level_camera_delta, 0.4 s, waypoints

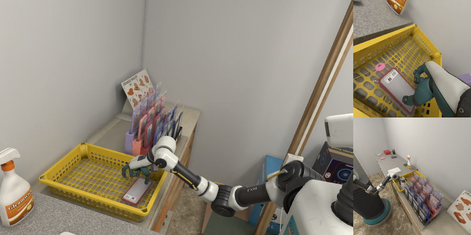R -74 723 789, 1 100 7, -99 0 15, 51, tips 15 7 125, 21 42 64, 4 106 126, -10 38 59, -21 38 54. Base. Camera 1650, 6 45 89, 99 -13 0

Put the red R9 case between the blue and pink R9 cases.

R498504485498502500499t500502500i500500500m500500500r500500500l501500500
